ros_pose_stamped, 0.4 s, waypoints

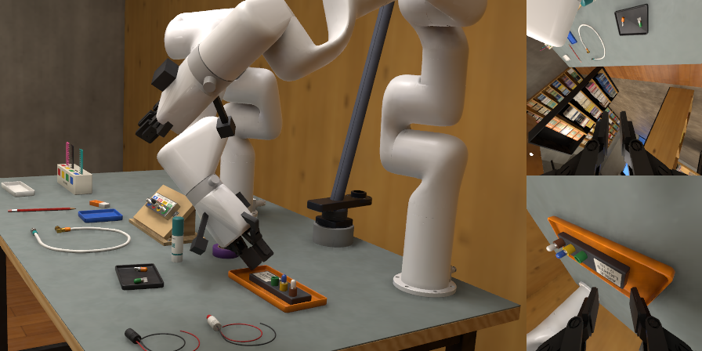R 336 120 55, -41 57 -72, -8 -80 -59, 42. L 594 151 324, 21 -74 -64, 52 63 -57, 15. Camera 1126 1117 454, -61 -77 -18, -79 62 5
right_pose: {position: {x: 0.3364, y: 0.1196, z: 0.0549}, orientation: {x: -0.926, y: -0.030, z: 0.209, w: 0.312}}
right_gripper: {position: 0.0422}
left_pose: {position: {x: 0.5936, y: 0.1506, z: 0.3239}, orientation: {x: 0.209, y: 0.880, z: -0.373, w: 0.208}}
left_gripper: {position: 0.0150}

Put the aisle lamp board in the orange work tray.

right_pose: {position: {x: 0.3478, y: 0.1043, z: 0.1090}, orientation: {x: -0.926, y: -0.031, z: 0.210, w: 0.312}}
left_pose: {position: {x: 0.5935, y: 0.1506, z: 0.3240}, orientation: {x: 0.209, y: 0.880, z: -0.373, w: 0.208}}
